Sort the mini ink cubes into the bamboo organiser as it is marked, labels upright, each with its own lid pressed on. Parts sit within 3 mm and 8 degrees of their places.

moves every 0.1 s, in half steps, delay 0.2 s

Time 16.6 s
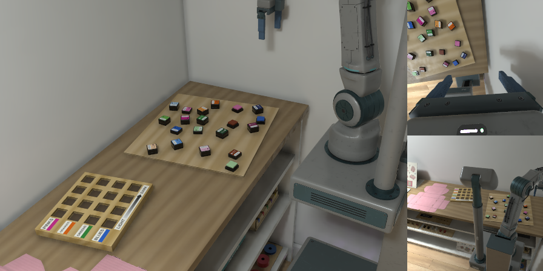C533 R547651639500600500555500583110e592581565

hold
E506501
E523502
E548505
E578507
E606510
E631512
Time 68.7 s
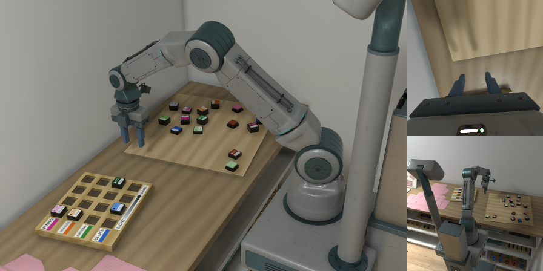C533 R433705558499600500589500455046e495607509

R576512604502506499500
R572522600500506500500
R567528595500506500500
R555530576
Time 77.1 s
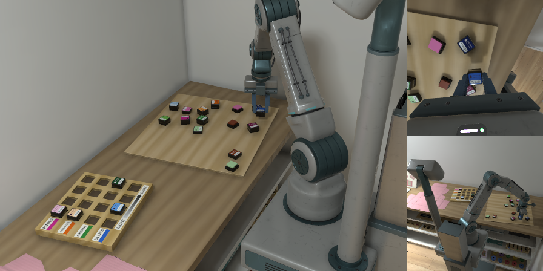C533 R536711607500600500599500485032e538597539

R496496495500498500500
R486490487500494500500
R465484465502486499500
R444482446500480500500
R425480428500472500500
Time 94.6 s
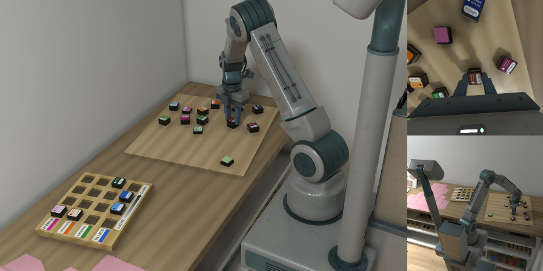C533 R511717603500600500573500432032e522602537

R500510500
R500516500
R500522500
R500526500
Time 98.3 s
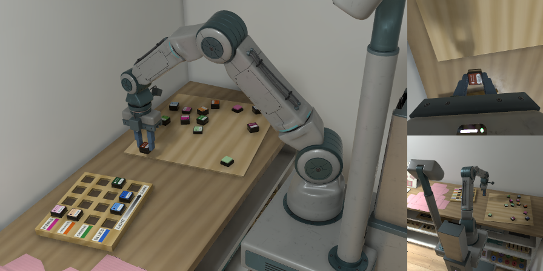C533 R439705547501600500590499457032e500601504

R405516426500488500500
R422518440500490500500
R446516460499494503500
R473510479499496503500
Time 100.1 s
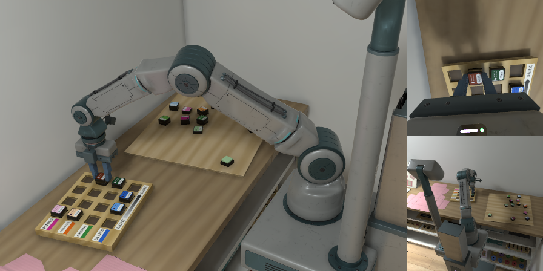C533 R410715524500600500595500468032e484617496

R500506500
hold
hold
R500502500500500500510
R500502500500500500509
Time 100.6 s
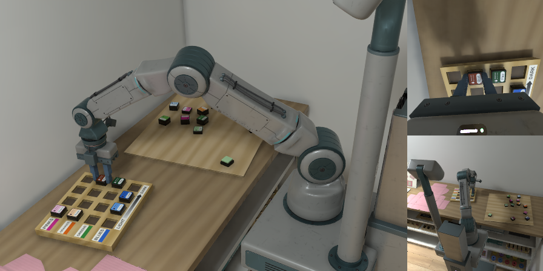C533 R410717524500600500595500468032e483618497

hold
hold
hold
hold
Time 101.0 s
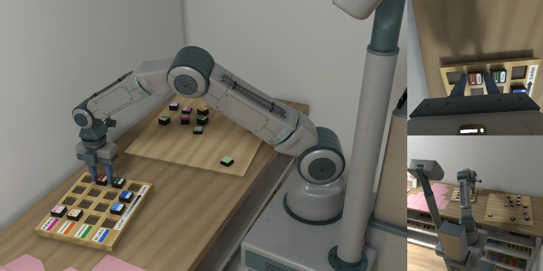C533 R410717524500600500595500468041e483618497

R500486500
R500474500
R503462501
R504460505
R509460520500502500500
R517464540500504500500
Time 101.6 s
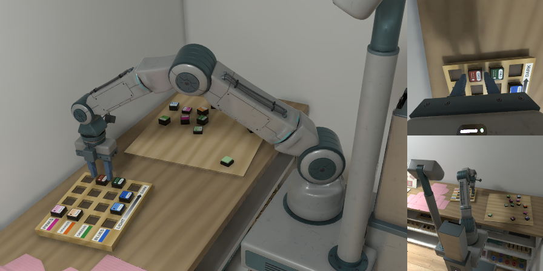C533 R410714524500600500595500468041e485616496

R532478569500506500500
R542490593500508500505
R548498606500510500500
R550498609500510500500
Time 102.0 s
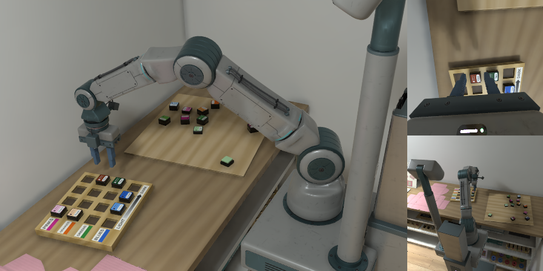C533 R413706530500600500594500466041e488612499

R550500611500508500500
R550500611500508500500
R550500611500510500500
R550500609500510500500
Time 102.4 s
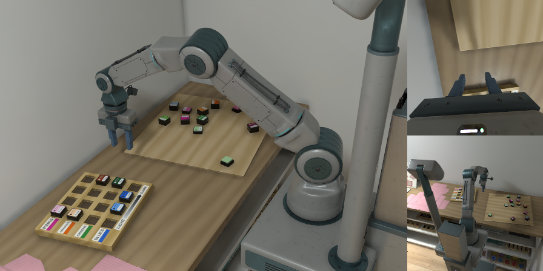C533 R422705552500600500592500460046e491612510

R550500609500510500500
R550502611502510499500
R550506611502510499500
R550512609500508500500
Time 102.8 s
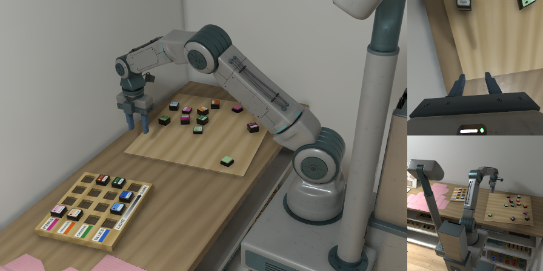C533 R434705577500600500588500453046e494614522

R549520607500508500500
R546528602500508500500
R537530580500508500500
R526526554
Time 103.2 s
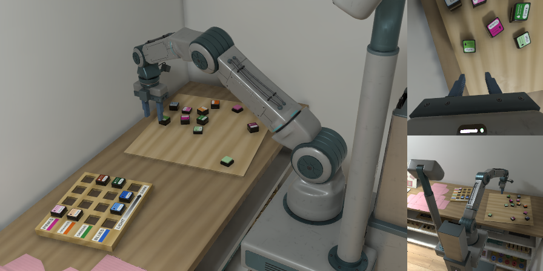C533 R444707600500600500585500448046e496621535

R512516528
R505508511
hold
R500500500
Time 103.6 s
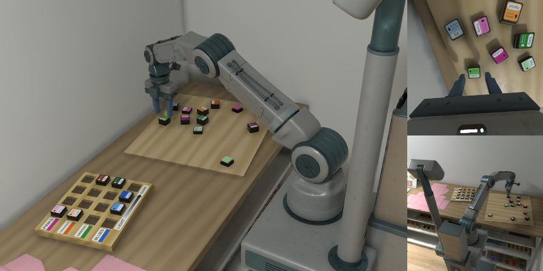C533 R450713613500600500583500445046e498629544

hold
hold
R500500500500502500500
hold
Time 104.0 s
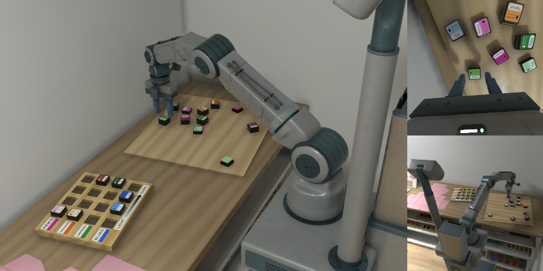C533 R450713613500600500583500445046e498629544

hold
R500508500
R501518502
R499524503500502500500
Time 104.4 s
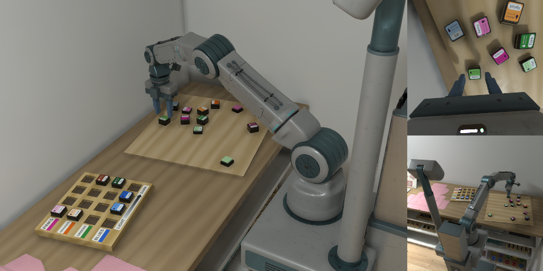C533 R450713613500600500583500444046e498629544

R498522501
R500516500
R500512500
hold
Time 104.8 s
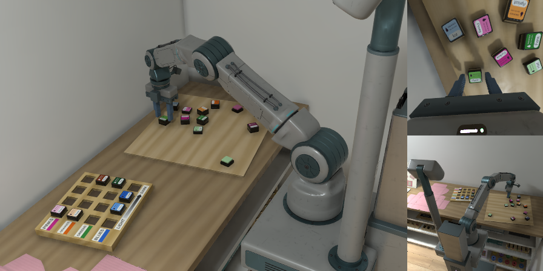C533 R450717613500600500582500443046e497631544

R500502500
R500500500500500500474
hold
R500500500
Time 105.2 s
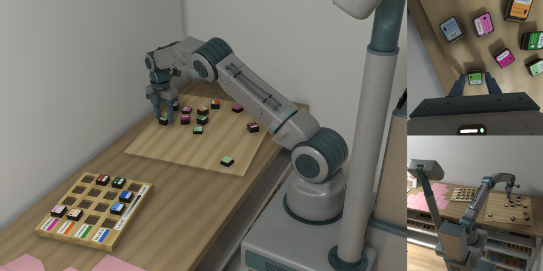C533 R450719613500600500582500443046e497631545

hold
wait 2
R500486500
R500470500
R499456498
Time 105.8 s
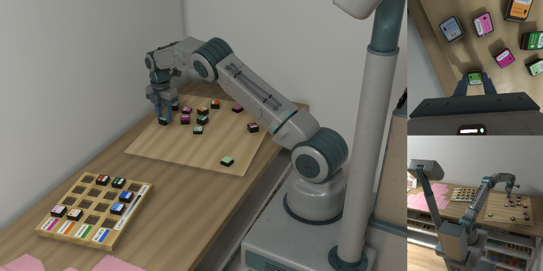C533 R450719613500600500582500443032e497632545

R499452494500498500500
R495454478500490500500
R488458457500480500500
R477474427500468500500
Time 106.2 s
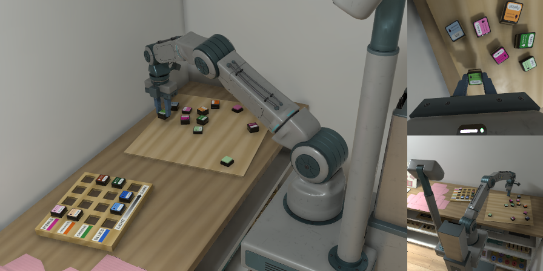C533 R450711613500600500583500444032e498628543

R469488402500458500500
R466498391499450498500
R465498384499448498500
R465500384500448500500
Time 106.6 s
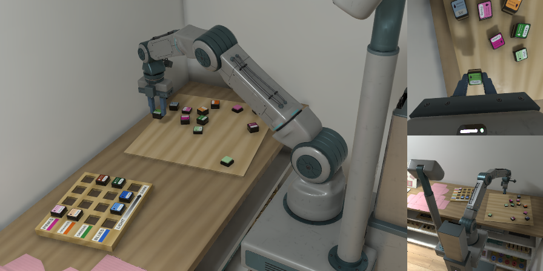C533 R446706602500600500591500459032e498619535

R464500382500448500500
R464500382499448498500
R465500384499448498500
R463498385500448500500
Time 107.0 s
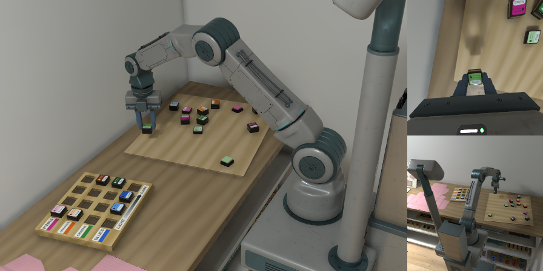C533 R439705578500600500600500495032e499610523

R465500384500448500500
R465500384500448500500
R464500382498448501500
R464500382498448501500
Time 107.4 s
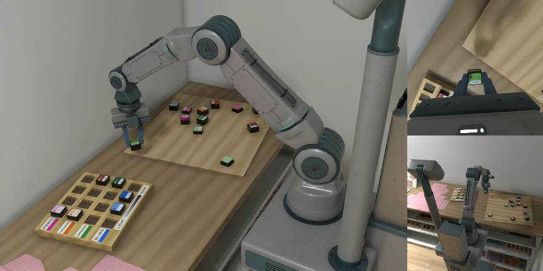C533 R431705551500600501593500536032e499605513

R463500385500448500500
R463504385500448500500
R465508384500448500500
R466514386500448500500
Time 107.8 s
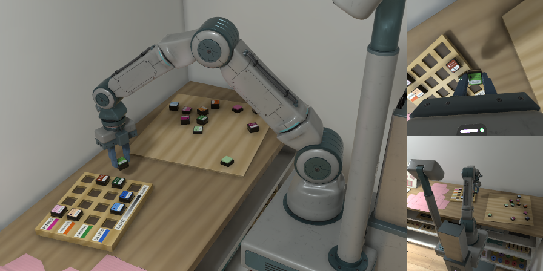C533 R424705527500600500573500568032e498604505

R466516392500452500500
R474516415500462500500
R482514443500474500500
R489510470498486501500
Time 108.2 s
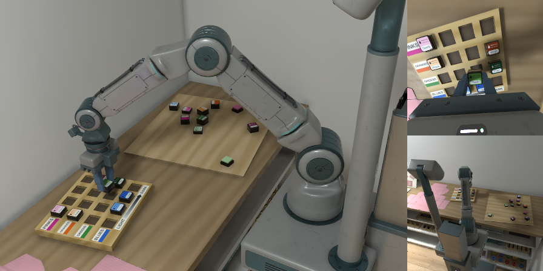C533 R417708504500600500543500590032e493606497

hold
R502502499
R502500499500500500500
hold
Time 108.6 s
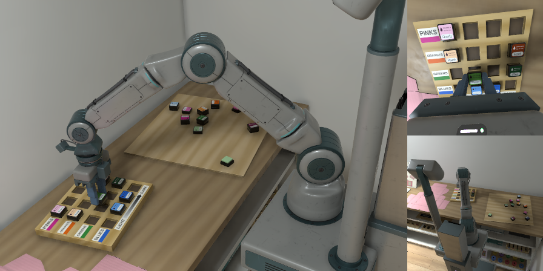C533 R414710496500600500532500595032e491609495

hold
hold
R500508500
R500516500
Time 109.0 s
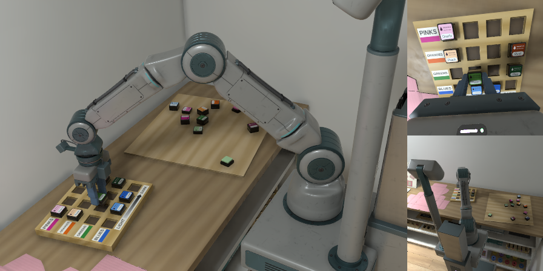C533 R414710495500600500532500595032e491609495

R500522500
R502520499
R502516499
R500514500
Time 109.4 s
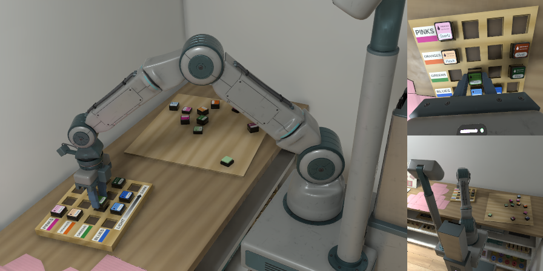C533 R414714495500600500532500595032e490610495

R500512500
R500510500
hold
hold
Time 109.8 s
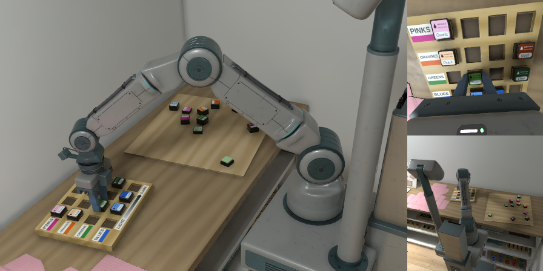C533 R414716495500600500532500595032e489611495

R500502500500500500510
R500502500500500500509
hold
hold
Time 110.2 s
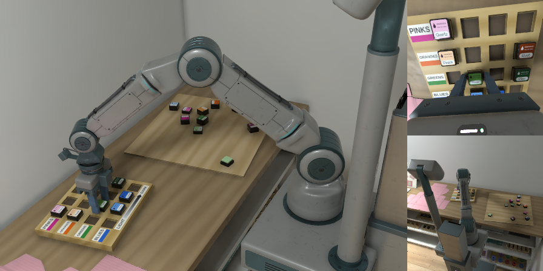C533 R414717495500600500532500595042e489611495

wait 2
R501488502
R501474502
R501462502
R503458503
R512460519500498500500
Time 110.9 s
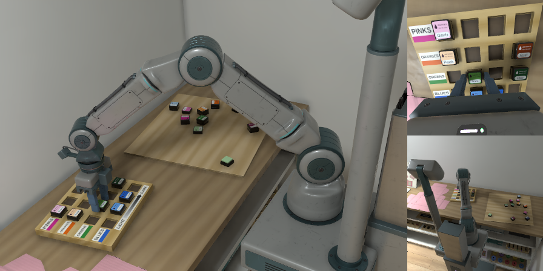C533 R414714495500600500532500595041e490610495

R526464541
R546478572500496500500
R561490591500494500505
R571498604500492500500
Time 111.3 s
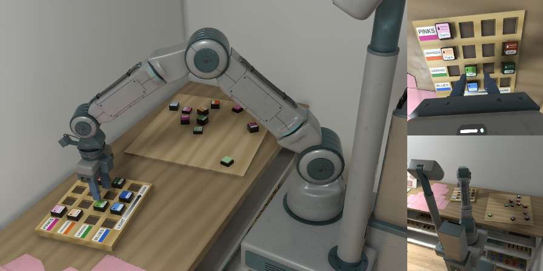C533 R416707498500600500531500595041e494606497

R573498608501492497500
R574498610501494497500
R574500610500494500500
R575500612500494500500
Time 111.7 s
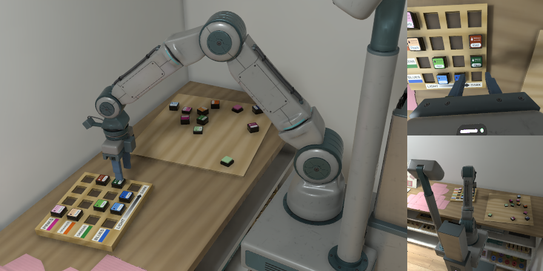C533 R430705520500600500526500597046e504599505

R575500612500492500500
R574500610500492500500
R574500610502494499500
R574498610502494499500
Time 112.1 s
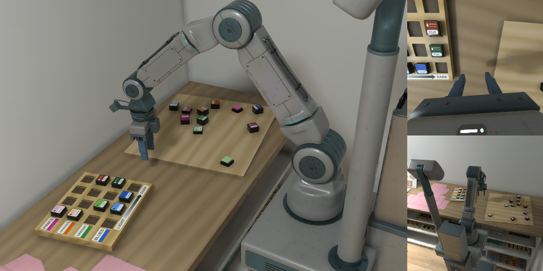C533 R445705543500600500521500598046e512596514

R574500610499494498500
R575506612499494498500
R574512612500494500500
R572522606502492499500
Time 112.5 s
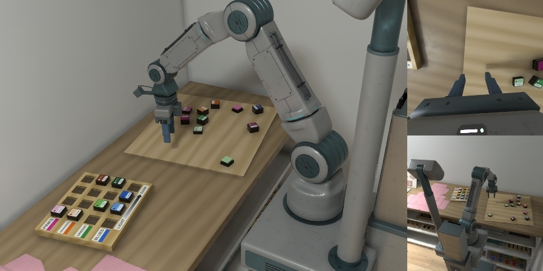C533 R461705565500600500517500599046e519596523

R567528600502494499500
R552530580502496499500
R537526556500496500500
R521516528
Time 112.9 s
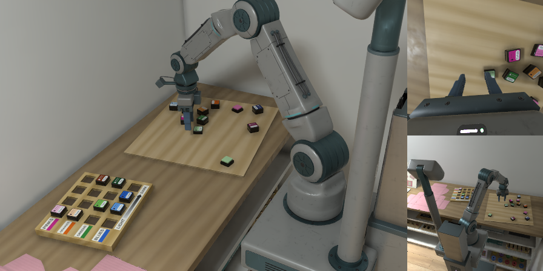C533 R474708585500600500512500599046e524599534

R507508512
hold
hold
hold
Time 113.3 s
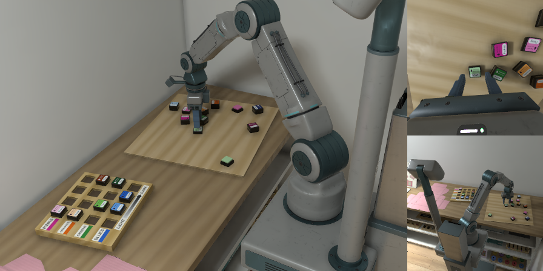C533 R481713595500600500510500600046e525602540

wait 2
R500512500
R500524500
R498530501
R497528499
